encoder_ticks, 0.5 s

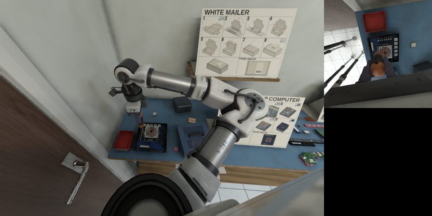R joints 69 102 -69 128 -68 98 -13, 587 -13 238, 0 -1 -100, 97 -25 0, 31. Torso joints 677. Base. Head -16 45. Camera 248 -23 622, 68 -20 -71, -28 -96 0
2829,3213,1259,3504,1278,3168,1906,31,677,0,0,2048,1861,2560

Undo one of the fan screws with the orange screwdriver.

2834,3211,1260,3509,1281,3168,1176,21,678,0,0,2048,1862,2560
